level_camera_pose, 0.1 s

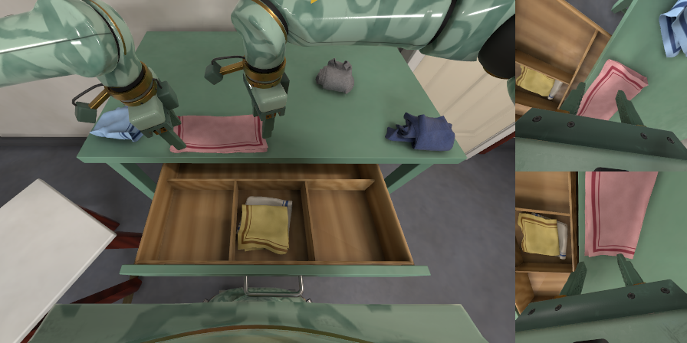R 10 332 322, -1 100 8, -32 -8 94, 56. L -178 331 291, 13 98 14, -32 -9 94, 56. Base. Head 0 60. Camera 1187, 0 87 50, 100 0 0
R502583331499600508468492594056 L456583323513598514468491594056 B500500500 E500500

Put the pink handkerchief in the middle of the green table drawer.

R503582333495600506456493590056 L459582323516598515457493590056
